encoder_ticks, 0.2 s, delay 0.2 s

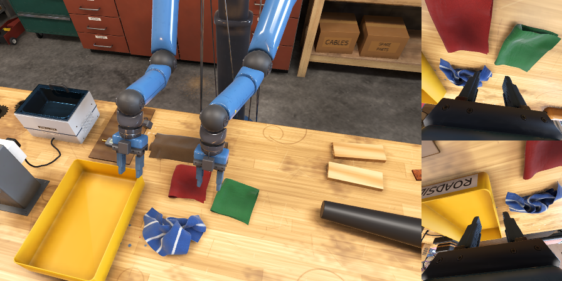R joints 0 32 82 -3 -84 5, 720 -230 1016, 50 -6 -87, 10 100 -1, 48. L joints -19 42 63 -5 -83 13, 721 20 997, 38 -4 -93, 9 100 -1, 50. Torso joints 739. Camera 1181 131 1799, -61 -13 -78, -16 99 -4
2051,2414,2977,2013,1091,2102,48,1837,2529,2759,1996,1103,2195,50,739

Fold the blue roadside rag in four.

1992,2565,2758,1975,1063,2233,45,1821,2580,2703,1958,1220,2217,42,739
